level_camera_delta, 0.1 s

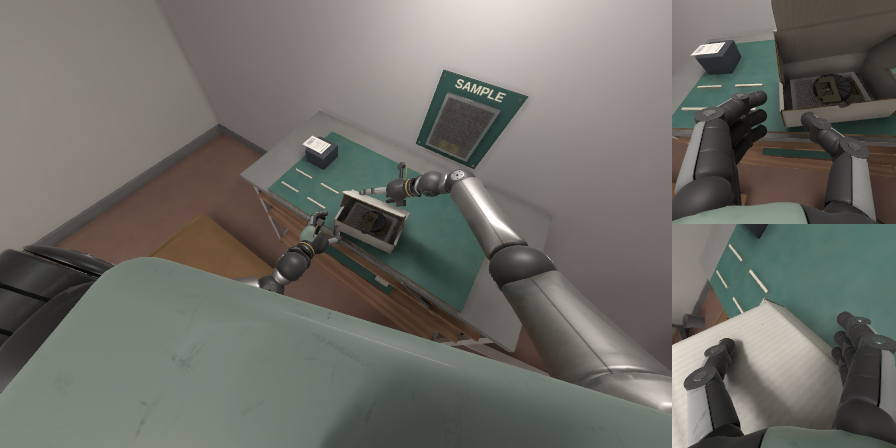R 159 691 536, -55 73 40, 83 48 27, 118, tips 0 -68 145, 23 67 147, 0 67 147, -23 67 147. L -24 666 388, 41 43 81, 83 20 -52, 40, tips 0 29 145, 23 -28 147, 0 -28 147, -23 -28 146. Base. Head 16 60. Camera 826, 0 86 50, 100 0 0

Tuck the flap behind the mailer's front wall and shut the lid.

R500500500500500500501t500500500i500499500m500500500r500500500 L499489486508508516501t500500500i500500500m500501500r500500500 B500500500
